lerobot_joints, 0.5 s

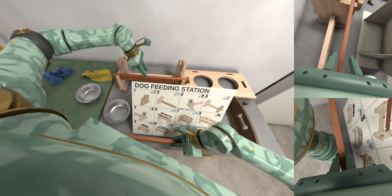R joints 51 44 -84 132 -140 76 -48, 244 -53 68, -17 47 -86, 94 33 0, 16. L joints 85 58 -87 101 -102 71 -51, 504 220 182, 14 -45 -88, -94 -33 2, 38. Torso joints 351. Base. Camera 124 30 573, 48 23 -84, 43 -90 0
{"right_j1.pos": 50.6, "right_j2.pos": 44.0, "right_j3.pos": -83.6, "right_j4.pos": 131.9, "right_j5.pos": -139.5, "right_j6.pos": 76.2, "right_j7.pos": -48.5, "right_grip.pos": 14, "left_j1.pos": 85.0, "left_j2.pos": 58.0, "left_j3.pos": -86.8, "left_j4.pos": 101.5, "left_j5.pos": -101.8, "left_j6.pos": 71.3, "left_j7.pos": -50.8, "left_grip.pos": 34, "t1.pos": 351.0, "forward.pos": 0.0, "left.pos": 0.0, "turn_left.pos": 0.0}

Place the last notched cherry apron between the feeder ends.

{"right_j1.pos": 53.7, "right_j2.pos": 44.7, "right_j3.pos": -81.6, "right_j4.pos": 134.1, "right_j5.pos": -136.4, "right_j6.pos": 78.8, "right_j7.pos": -48.3, "right_grip.pos": 0, "left_j1.pos": 87.2, "left_j2.pos": 58.3, "left_j3.pos": -86.1, "left_j4.pos": 102.1, "left_j5.pos": -101.4, "left_j6.pos": 74.0, "left_j7.pos": -50.9, "left_grip.pos": 34, "t1.pos": 351.1, "forward.pos": -0.1, "left.pos": -0.1, "turn_left.pos": 0.0}
